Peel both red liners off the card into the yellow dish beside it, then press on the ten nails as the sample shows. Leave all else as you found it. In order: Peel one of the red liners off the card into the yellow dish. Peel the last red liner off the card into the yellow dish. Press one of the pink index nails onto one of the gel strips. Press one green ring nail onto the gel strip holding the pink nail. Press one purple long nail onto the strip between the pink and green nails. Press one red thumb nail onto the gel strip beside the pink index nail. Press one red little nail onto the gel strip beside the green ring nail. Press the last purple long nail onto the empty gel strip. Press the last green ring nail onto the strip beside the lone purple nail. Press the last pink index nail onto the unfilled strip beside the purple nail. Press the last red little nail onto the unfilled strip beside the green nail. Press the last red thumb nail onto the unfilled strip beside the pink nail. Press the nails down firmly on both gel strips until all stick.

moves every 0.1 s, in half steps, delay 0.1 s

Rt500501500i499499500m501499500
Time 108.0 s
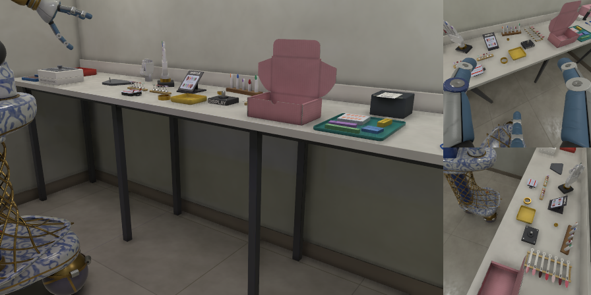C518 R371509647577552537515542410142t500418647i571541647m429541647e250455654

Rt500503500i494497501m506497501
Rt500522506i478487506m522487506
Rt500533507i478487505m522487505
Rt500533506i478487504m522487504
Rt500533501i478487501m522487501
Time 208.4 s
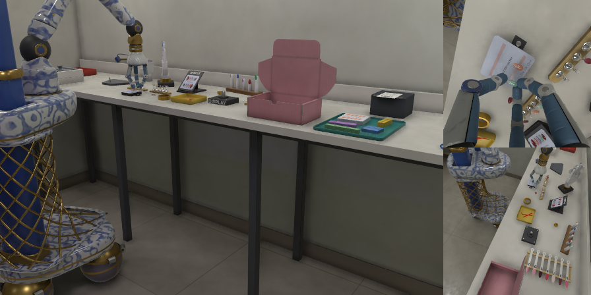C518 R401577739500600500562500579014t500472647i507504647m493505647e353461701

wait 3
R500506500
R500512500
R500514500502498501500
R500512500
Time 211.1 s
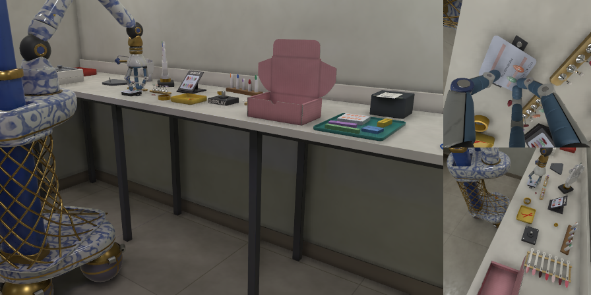C518 R401579739499600501561500579021t500461647i507504647m493504647e354461701

Rt500504499
hold
R499498502
R503494504505500496500
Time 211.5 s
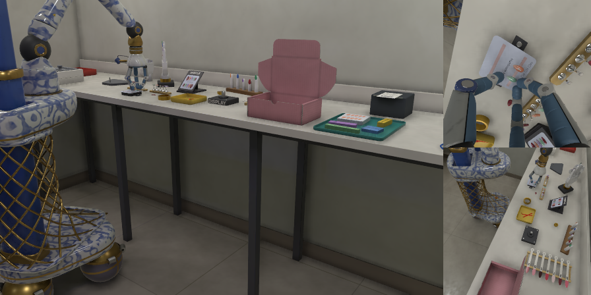C518 R401579739499600501561500579018t500466647i507504647m493504647e354461701

R507490508509500491500
R512490515516502486500
R517494520523502483500
R515498515519500485500
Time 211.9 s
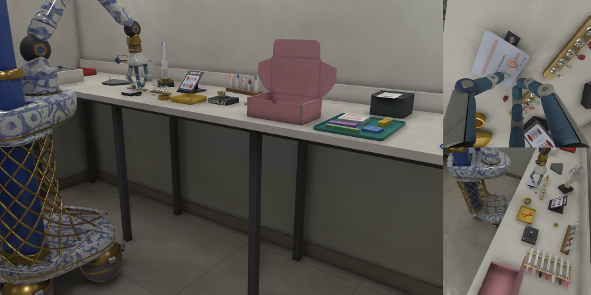C518 R404577743509599512561485578018t500466647i507504647m493504647e352459698

R509504509511500492500
R503506506
R502506501
R500504500
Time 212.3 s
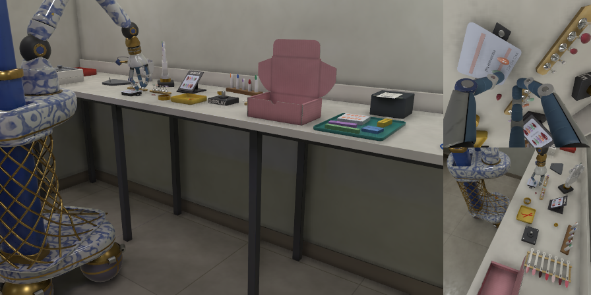C518 R405578744512598517560480577017t500467646i507504647m493504647e353459697

hold
R500504500501500498500
hold
Rt500498501
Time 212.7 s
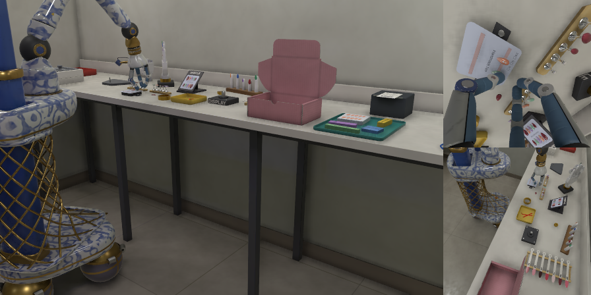C518 R405578744513598517560479577017t500468646i507504647m493504647e353459697

Rt500497502
Rt500496502
Rt500495502
Rt500494501
hold
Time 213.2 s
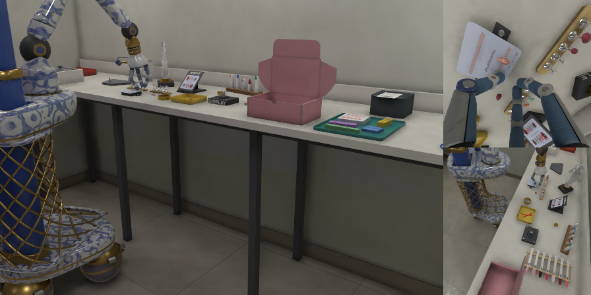C518 R405578744513598517560479577017t500468647i507504647m493504647e353459697

Rt500493501
Rt500493501
R498502499t500494501
R498492499t500494500
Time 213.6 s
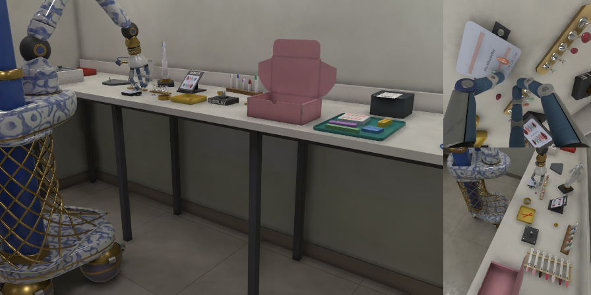C518 R405578744513598517560479577018t500466646i507504647m493504647e353459697

R497482501t500495500
R492476511499500502500t500499500
R482478526495502506500t500503501
R468484544488502510500t500504501
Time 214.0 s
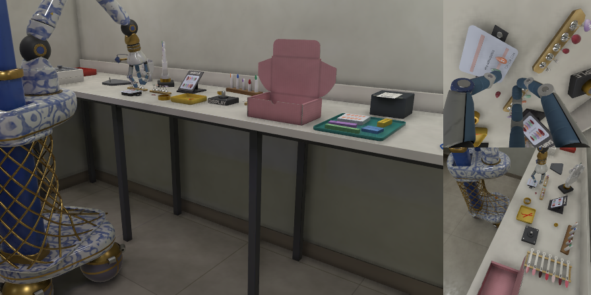C518 R403574747511598515561481577020t500463647i507504647m493504647e350458697

R457488561482500513500t500503500
R449490572479500518500
R448492577479502518500
R449494575479502518500
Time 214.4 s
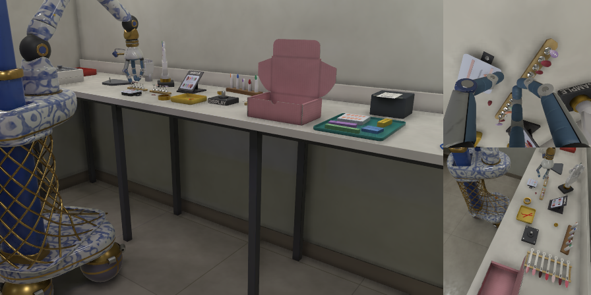C518 R393572761499600501563499578018t500466647i507504647m492504647e349463708

R453496572479500518500
R470504566482500518500
R489510555484500514500
R505516541487500511500
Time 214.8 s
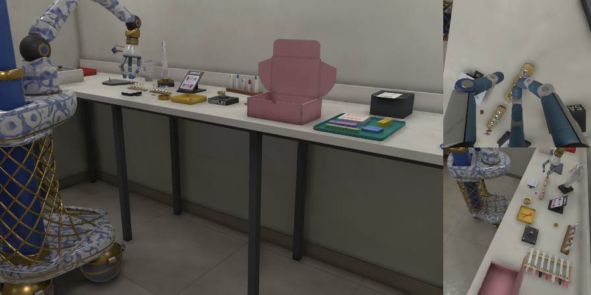C518 R386572774487598487562518576018t500466647i507504647m493504647e352474721

R514516530491500509500
R515514519493500505500
R510508512495500504500
R503504506
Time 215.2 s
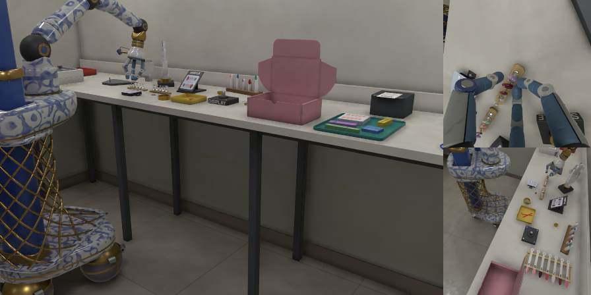C518 R388575779483597481561526575018t500466647i507504647m493504647e356484728

R504502502
R502500501500500500500
hold
hold
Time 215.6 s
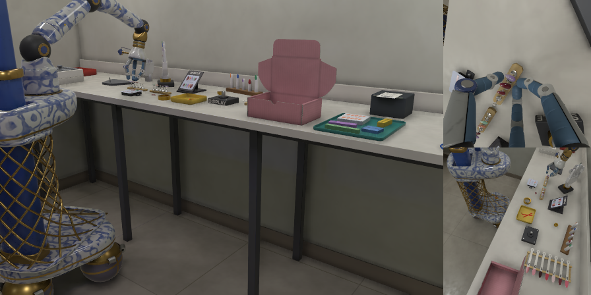C518 R388575779482596481561526575018t500466647i507504647m493504647e357485728

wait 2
R499504497500502500500t500501500
R497510496
R496512495498502499500
R496512495498502499500
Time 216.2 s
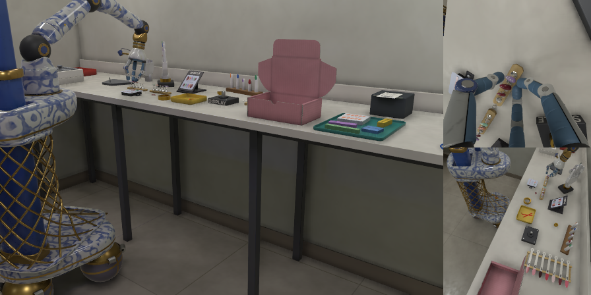C518 R388577778482596480562527574018t500466647i507504647m493504647e357485728

R497510496
R497508496501502498500
R497506496
R499502497500502500500
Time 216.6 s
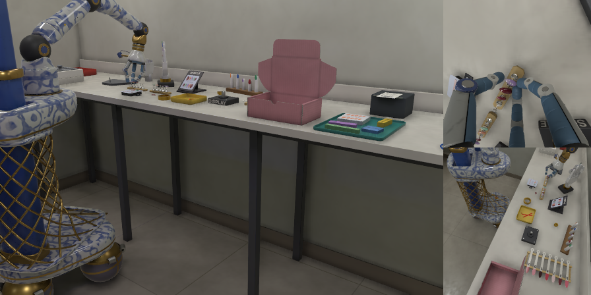C518 R387579777483597481563526573018t500466647i507504647m493504647e356485728

hold
R500500500
hold
hold
hold
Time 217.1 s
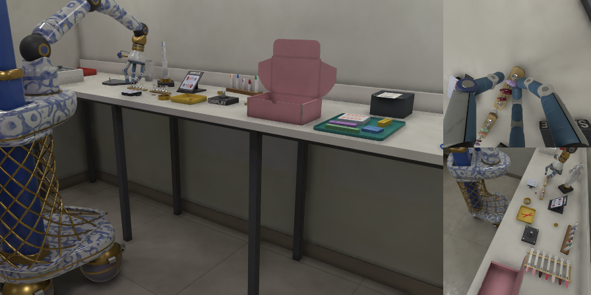C518 R387579777482596481563526573017t500468647i507504647m493504647e357485728

Rt500501501
Rt500501501
Rt500502500
Rt500503500
hold
Rt500503500
hold
Rt500503500
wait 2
Rt500501500
Rt500499500
hold
Rt500499500
hold
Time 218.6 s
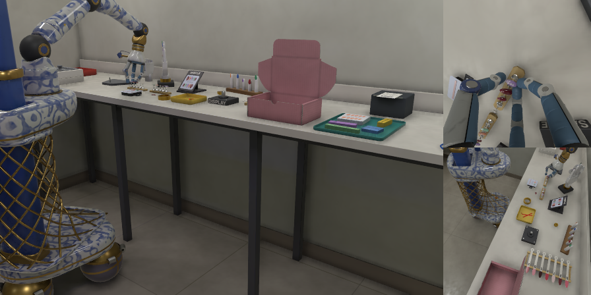C518 R387579777482596481563526573016t500469648i507504647m492504647e357485728

hold
Rt500501500
R500498500
hold
R500498500
R500498500
R500496500t500500499
R500496500t500499500
R500496500t500500499
Rt500501500
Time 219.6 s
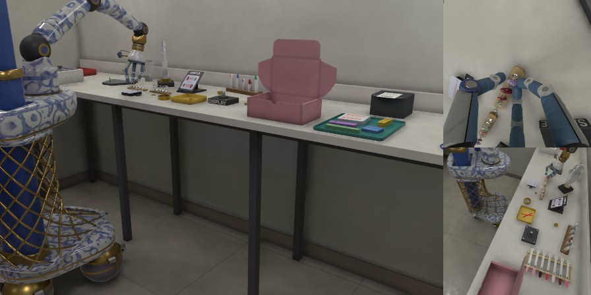C518 R387578777482596481563526573016t500469648i507504647m492504647e356484728

R500498500
R500498500t500502500
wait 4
R500502500
R500504500
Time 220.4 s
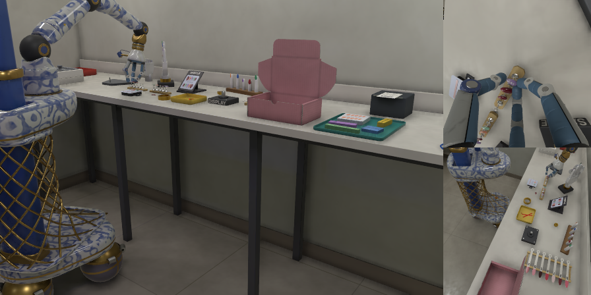C518 R387578778482596481563526573015t500471648i507504647m493504647e356484728

R500504500t500500499
Rt500499500
R500502500
Rt500501500
Rt500502500
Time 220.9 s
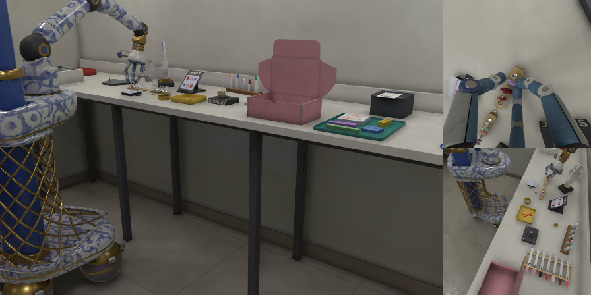C518 R387578778482596481563526573016t500469648i507504647m492504647e357485728

Rt500503500
hold
hold
Rt500503500
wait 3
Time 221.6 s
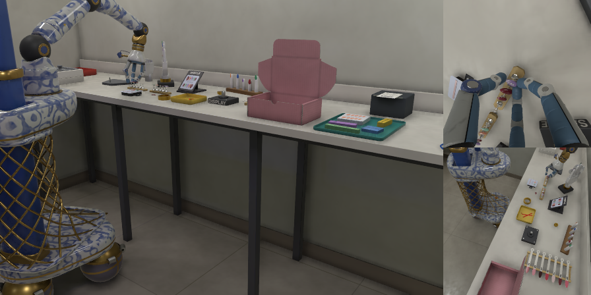C518 R387578777482596481563526573015t500471648i507504647m493504647e357485728

hold
hold
Rt500502500
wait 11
R500498500
hold
R500498500
R500496500
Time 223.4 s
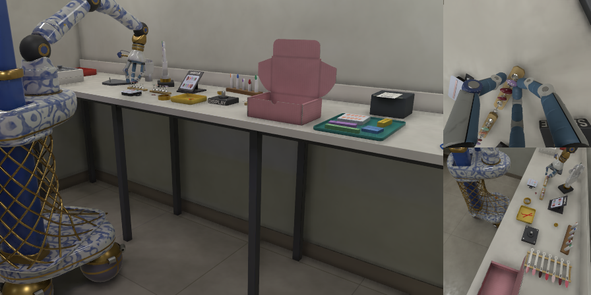C518 R387578777482596481563526573015t500471649i507504647m492505647e356485728

hold
Rt500499500
R500498500
hold
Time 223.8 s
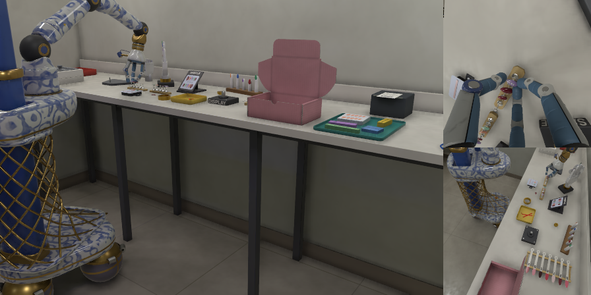C518 R387578778482596481563526573015t500470649i507504647m492505647e356484728

hold
Rt500500499
hold
Rt500501499
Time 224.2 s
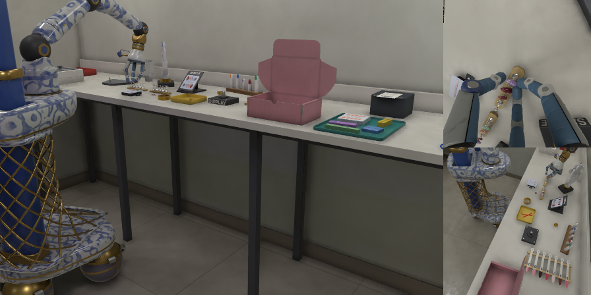C518 R387578778482596481563526573016t500469648i507504647m492504647e356484728

Rt500502499
Rt500503499
Rt500503499
hold
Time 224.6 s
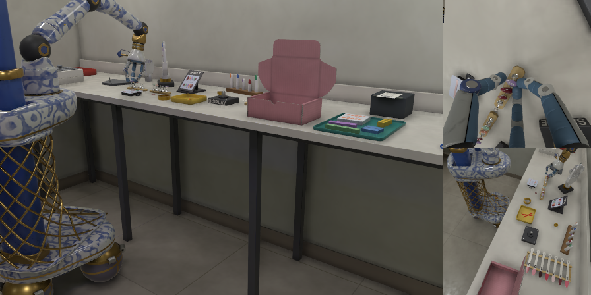C518 R387578778482596481563526573015t500470648i507504647m492505647e356484728

R500488500t500503499
R501474498
R507468486501500498500
R515470467505498496500t500503499
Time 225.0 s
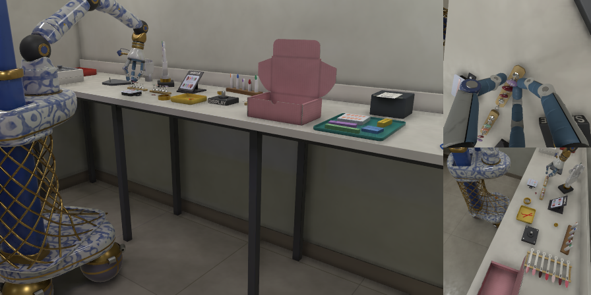C518 R387574777482597481563526573015t500471647i507504647m492505647e356482726

R528482442508498493500
R539494421512498490500
R547504410515498490500
R547504405515496488500
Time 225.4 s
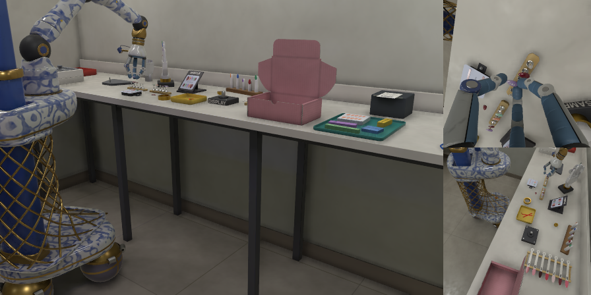C518 R394572764488599487563517575015t500472647i507505647m492505647e355471715

R537506411513496489500
R524510424512498490500
R506516442509498491500
R489520456506498492500
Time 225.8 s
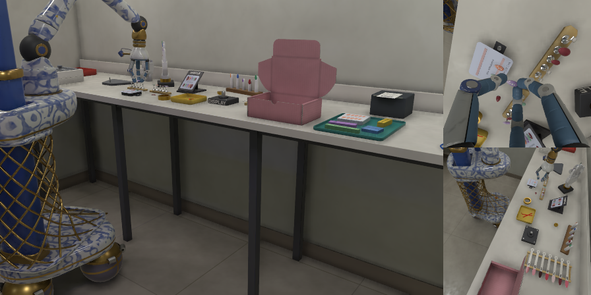C518 R402574747496600497563504578015t500472647i507505647m492505647e354463704

R484516471505498496500
R489510483504500497500
R495506493
R496504498
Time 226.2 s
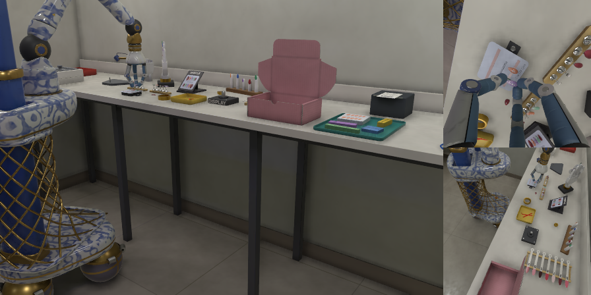C518 R399577742500600501562499578015t500472647i507505647m492505647e352461701

R498502499
hold
hold
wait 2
R498506499
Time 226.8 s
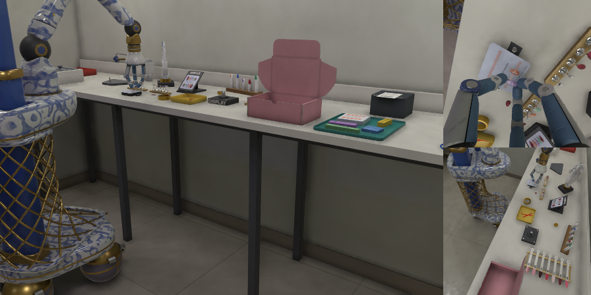C518 R399577742500600501562500578015t500472647i507505647m492505647e352461701

R498510499
R498514499
R500514500500502500500
R501510498
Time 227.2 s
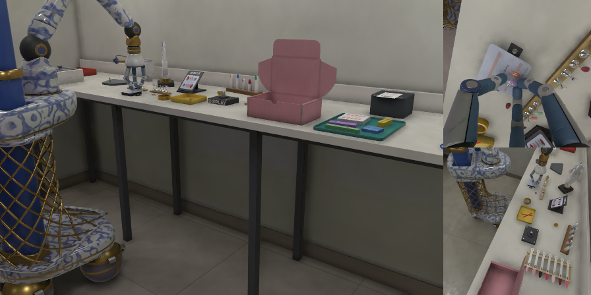C518 R399580741499600501563500578015t500472647i507505647m492505647e353462702

R500504500
hold
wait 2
Rt500499499
hold
